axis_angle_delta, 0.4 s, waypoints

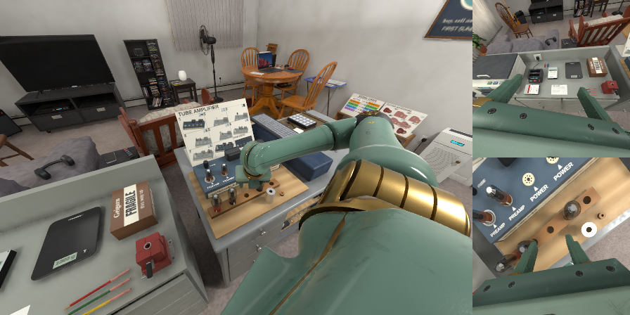R 341 -402 138, 24 -25 -94, -74 -68 0, 56. L 372 425 560, 82 -18 -55, -40 -86 -32, 110. Base. Head -50 40. Camera 128 -66 604, 49 -59 -64, -77 -64 0

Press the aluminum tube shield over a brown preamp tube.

right position: -6.6 -5.9 -3.3; rotation: 0.03 0.25 0.97 1.1
left position: 0.1 0.1 0.0; rotation: -0.08 0.80 0.59 0.1
base: 0.0 0.0 0.0
